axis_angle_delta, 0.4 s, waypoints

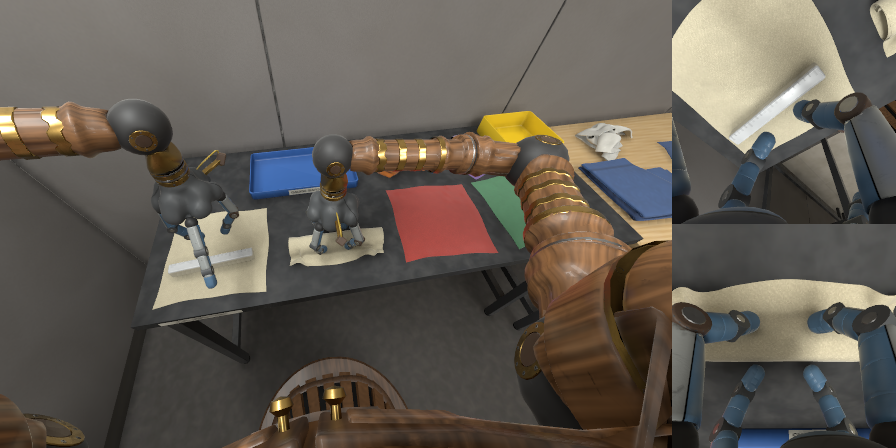R 506 -76 38, 0 0 -100, 72 69 0, 76, tips 0 -48 179, 47 0 178, 0 47 178, -47 0 178. L 508 224 131, -1 0 -100, 14 -99 0, 36, tips 0 28 179, 146 0 157, 0 -28 179, -146 0 157. Base. Head -10 54. Camera 108 -12 653, 58 -10 -81, -17 -99 0

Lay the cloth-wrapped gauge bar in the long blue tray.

right position: -0.2 0.0 -1.5; gripper: 7.9; thumb: 0.0 -0.1 0.0; index: 0.1 0.0 0.0; middle: 0.0 0.2 0.0; ring: -0.2 0.0 0.0
left position: 0.0 0.0 0.0; rotation: 1.00 0.00 -0.03 0.1; gripper: 3.7; index: 0.0 0.0 0.0; middle: 0.0 -0.1 0.1; ring: 0.0 0.0 0.0
base: 0.0 0.0 0.0
